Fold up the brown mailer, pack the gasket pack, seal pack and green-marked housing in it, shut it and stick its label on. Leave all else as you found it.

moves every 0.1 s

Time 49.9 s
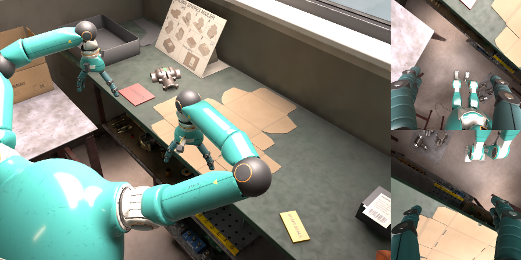C540 R496709462500600500405500531126t500425646i512574647m488574647e532657397 L409693542500600500595500469126t500575645i512426647m488426647e341652514

hold
R500498500 L500498500
R500493500e495487496 L500492500e500502504
R500486499e491476493 L500485499e501500506
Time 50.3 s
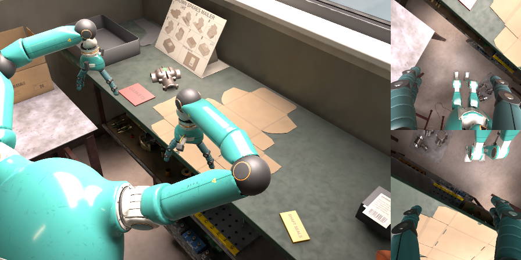C540 R496707462500600500405500531126t500425646i512574647m488574647e531655396 L409691542500600500595500469126t500575645i512426647m488426647e341652515

R499480499501500500500e489469492 L500480499501500500500e502494505
R499475500e488466492 L500475499e503489503
R500472500e487464493 L500471500e504486501
R500475500e489467494 L499474500e503484500
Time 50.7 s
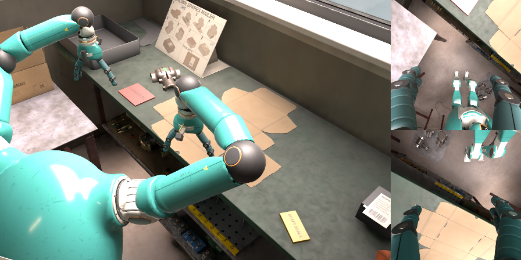C540 R495696461500600501405500531126t500425646i512574647m488574647e526640392 L409679541500600501595500469126t500575645i512426647m488426647e343648516

R500478500e491469495 L500478500e501483498
R500479500e491469495 L500479499e501482498
R500477499501500500500e490468494 L500476499501500500500e501481497
R499477500e489467494 L500476499e501480496
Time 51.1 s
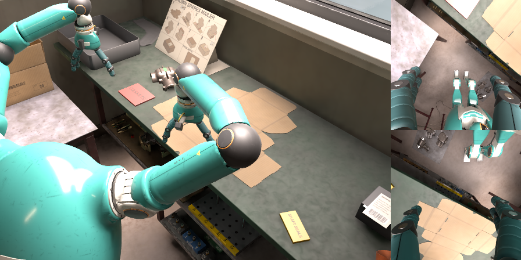C540 R495686461500600502405500531126t500425646i512574647m488574647e521627390 L409669541500600502595500469126t500575645i512426647m488426647e343640515

R500478500e489467496 L500478499e501480495
R500478500e488466496 L500479500e502480495
R500478500e487465496 L500478500e502480494
R499479500e485464496 L500479500e502480493
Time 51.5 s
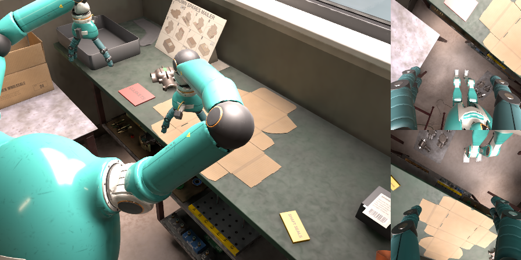C540 R495676461500600502405500531126t500425646i512574647m488574647e516612388 L409659541500600502595500469126t500575645i512426647m488426647e345631513

R500482500e484464498 L500482501e502481492
R500485500e483463500 L500486501e503483492
R500490501499500500500e482464503 L501492502499500500500e503486491
R500497502e484475506 L501500503e504495495
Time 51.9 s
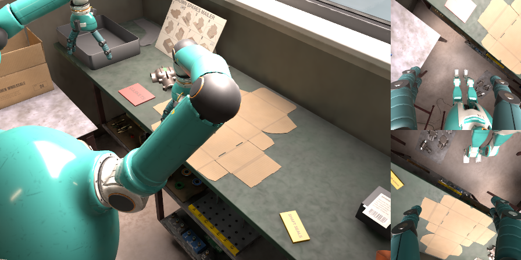C540 R495670461501600501405500531126t500425646i512574647m488574647e508596389 L409654541500600502595500469126t500575645i512426647m488426647e346623509

R501502502499500501500e492490505 L501506503499500500500
R501502501e498500502
Re500502498 L500497500500500500500
hold
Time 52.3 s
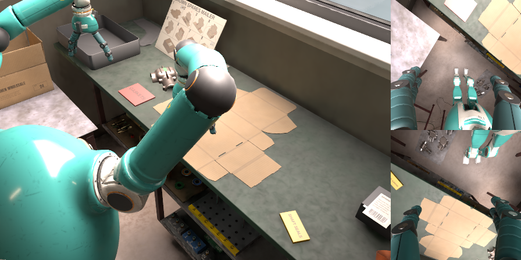C540 R496671462500600500405500531126t500425646i512574647m488574647e506593390 L409656542500600500595500469126t500575645i512426647m488426647e347624510

hold
hold
hold
hold
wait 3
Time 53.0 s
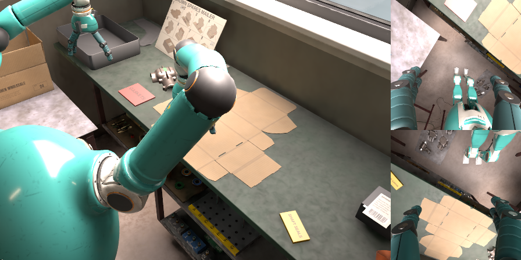C540 R496671462500600500405500531126t500425646i512574647m488574647e506593390 L409656542500600500595500469126t500575645i512426647m488426647e347624509

B502501497
B509502488
B518504474
B527505460
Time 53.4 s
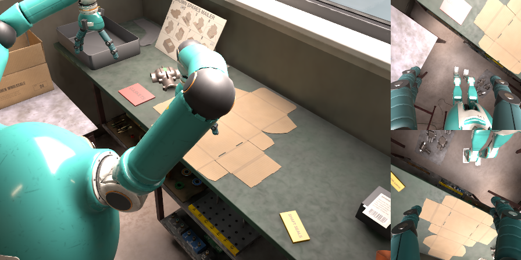C540 R498671461500600500406500534126t500425646i512574647m488574647e506593390 L414655544500600501594500466126t500575645i512426647m488426647e351624515

B536507449
B543508440
B548509432
B551509427
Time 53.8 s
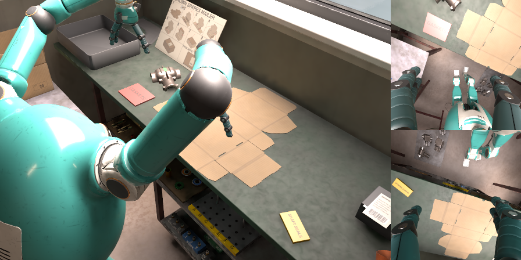C540 R511671461500600500415500552126t500425646i512574647m488574647e504593389 L446655560500600500585500447126t500575645i512426647m488426647e374624540

B553509424
B552508425
B550508428
B546508434
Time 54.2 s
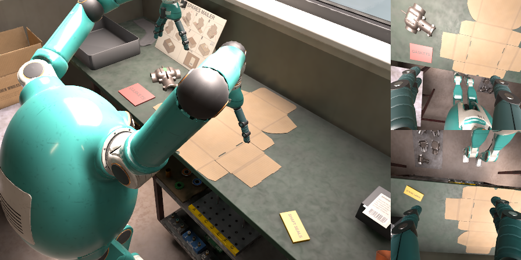C540 R525671458500600500429500570126t500425646i512574647m488574647e502593389 L484656568500600500571500430126t500575645i512426647m488426647e409624565

B540507442
B533506453
B524505465
B515503478
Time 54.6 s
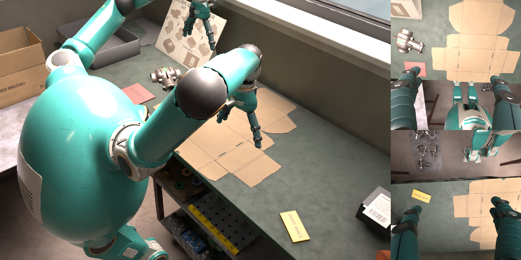C540 R533671455500600500438500578126t500425646i512574647m488574647e501593389 L505656570500600500562500422126t500575645i512426647m488426647e435624577

B506501490
hold
hold
hold
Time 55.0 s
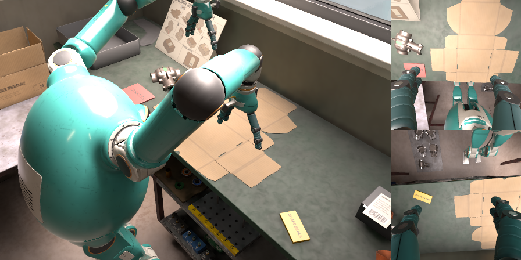C540 R533671453500600500439500579126t500425646i512574647m488574647e501593389 L507655568500600500561500420126t500575645i512426647m488426647e438624577

hold
hold
hold
hold
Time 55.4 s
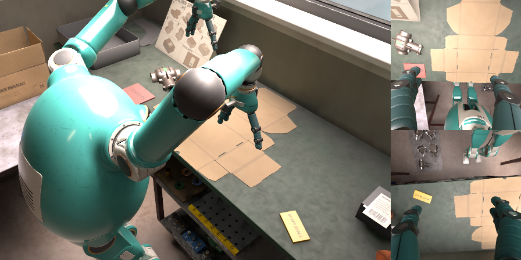C540 R533671454500600500439500579126t500425646i512574647m488574647e501593389 L508656569500600500561500421126t500575645i512426647m488426647e438624578

L500500500
hold
hold
hold
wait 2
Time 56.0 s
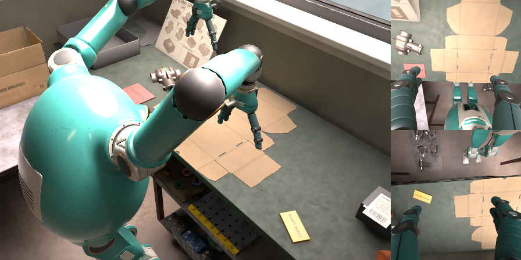C540 R533671454500600500439500579126t500425646i512574647m488574647e501593389 L508656569500600500561500421126t500575645i512426647m488426647e438624578

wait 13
R501500500
R504498499501498500500
R508496497503496499500
R512495495505495499500e502507487
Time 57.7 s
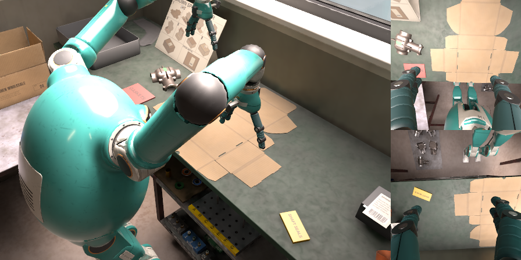C540 R536670453501600503436498577126t500425646i512574647m488574647e502595387 L508656569500600500561500421126t500575645i512426647m488426647e438624578

R515494493506493499500e503509484
R519494492507491498500e505513481
R522494490508489498500e507517479
R524496489508486498500e509521477
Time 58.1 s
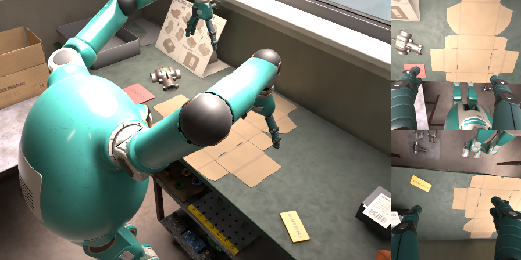C540 R544667449501599514425491566126t500425646i512574647m488574647e504600379 L508656569500600500561500421126t500575645i512426647m488426647e438624578

R526498488509484497500e511525477
R528502488510483496500e513529478
R528506490510481496500e516533480
R528511492509478495500e520536484
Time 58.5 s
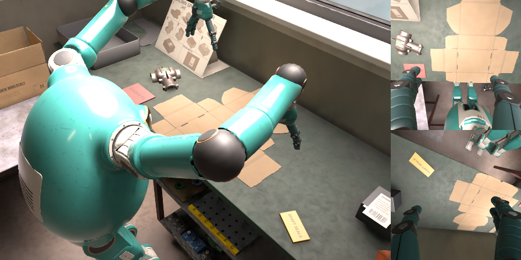C540 R554668445501596527412488545126t500425646i512574647m488574647e510613369 L508656569500600500561500421126t500575645i512426647m488426647e438624578

R527516496509476494500e523538488
R526521502508474494500e525539494
R524526508507472494500
R521531515507470493500e530541508
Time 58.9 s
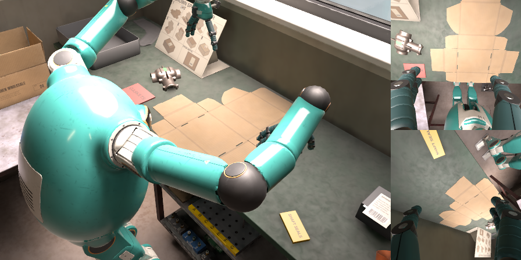C540 R565677446495592538401492507126t500425646i512574647m488574647e521631366 L508656569500600500561500421126t500575645i512426647m488426647e438624578

R518531523507468492500e529536515
R513532531506465491500e530534522
R508535536504463490500e531531531
R505530542504462489500e528524536
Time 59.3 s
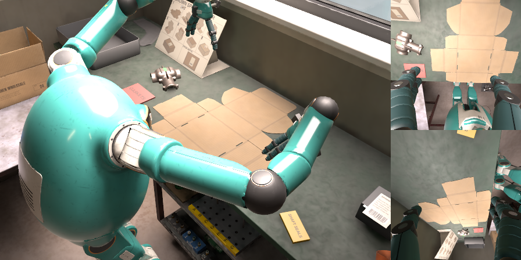C540 R571691458485590541410505456126t500425646i512574647m488574647e534646376 L508655569500600500561500420126t500575645i512426647m488426647e438624577

R500530545502462489500e527521542
R497526547501461488500e524515546
R494522547501461487500e520509548
R492518546500461487500e516504549
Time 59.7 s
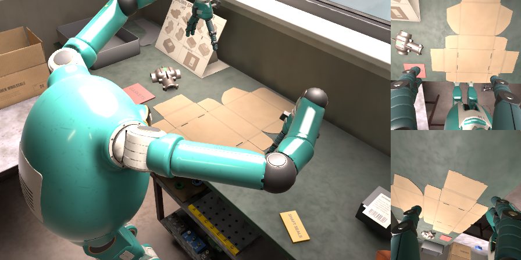C540 R570704480478593530459519411126t500425646i512574647m488574647e545653395 L508655569500600500561500420126t500575645i512426647m488426647e438624578

R491515544499462487500e512499549
R491513541498464487500e509496548
R491508537497466487500e505493545
R492505533496468488500e502491543
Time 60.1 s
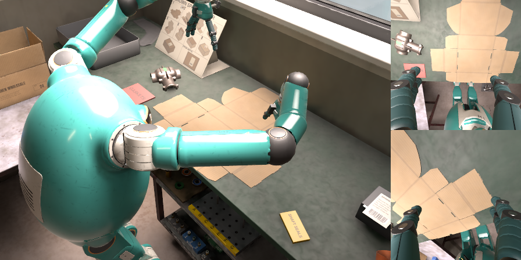C540 R567709495482597517508518402126t500425646i512574647m488574647e549652417 L508656569500600500561500421126t500575645i512426647m488426647e438624578

R493501529496471488500e499489539
R494501525496475489500e497490534
R496499521496478491500e496490529
R497499517496482493500e496491525
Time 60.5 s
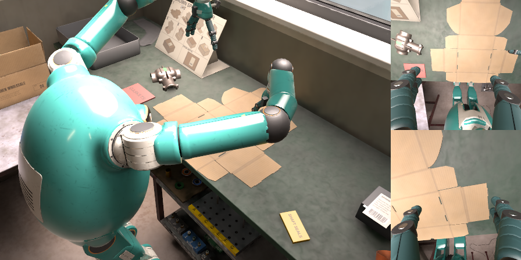C540 R565709506493600505548508412126t500425646i512574647m488574647e548647432 L508655569500600500561500420126t500575645i512426647m488426647e438624577

R498498513497486494500e497493519
R498497510498489495500e497493513
R499499505498493497500
R500499503
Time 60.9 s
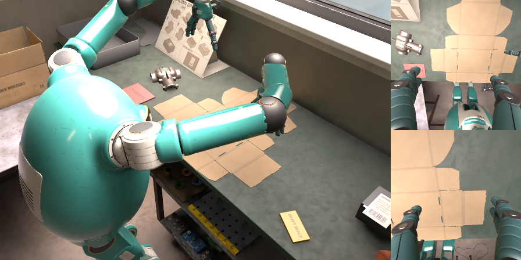C540 R564709511500600500563500422126t500425646i512574647m488574647e547644438 L508655569500600500561500420126t500575645i512426647m488426647e438624578

R500500501
hold
hold
R500501500t500501500i500499500m500499500 L500502500t500499500i500501500m500501500
R502504501501500500500t500509500i500491500m500491500 L500512503499500499500t500491500i500509500m500509500e494500504
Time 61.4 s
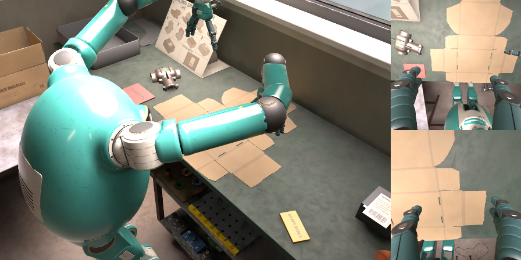C540 R564709511500600500562500422126t500426646i512573647m488573647e547644439 L508656569500600500561500420126t500574646i512427647m488427647e438624578

R503508502502500501500t500512500i500488500m500488500 L500523506498500499500t500488500i500512500m500512500e491504507
R504510503502500502500t500511500i500489500m500489500 L500528507498500499500t500489500i500511500m500511500e492510509
R504510503502500502500t500508499i500490499m500490499 L501529507498500498500t500492500i500511500m500511500
R504512503502500501500t500506500i500489500m500489500 L501530508498499498500t500493500i500511500m500511500
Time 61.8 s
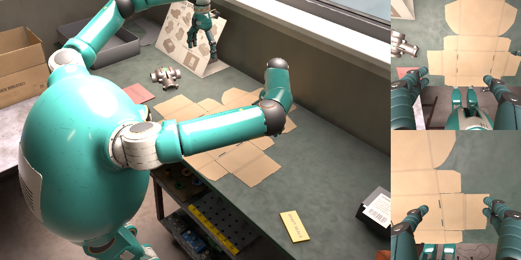C540 R566713512497600503562504422101t500440646i512558647m488558647e547647439 L508669572503600497561496421101t500561646i512442647m488442647e435628581

R504509504502500501500t500506500i500489500m500489500 L501528507498499498500t500494500i500511500m500511500
R503509503502500501500t500506500i500488500m500488500 L501528507498500499500t500494500i500511500m500511500
R503510503502500502500t500507500i500489496m500489496 L501529507498500499500t500494499i500511496m500511496
R504510503502500502500t500508500i500489492m500489492 L501529507498500498500t500493499i500511492m500511492
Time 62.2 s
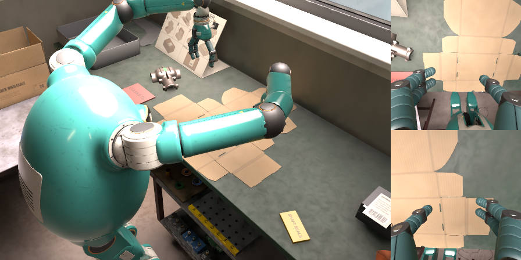C540 R567717513496600506562507422082t500446646i512545646m488545646e547650440 L508679574504600494561493421083t500554646i512454646m488454646e432635585

R504510503502500501500t500508500i500487485m500487485 L500529507498500498500t500492500i500513486m500513486
R504510503502500501500t500509497i500490488m500490488 L500528507498500498500t500491497i500510487m500510487
R504510503502500502500t500509493i500496493m500496493 L501528507498500498500t500491493i500504493m500504493
R504510503502500502500t500509490i500498497m500498497 L501529507t500491490i500502496m500502496
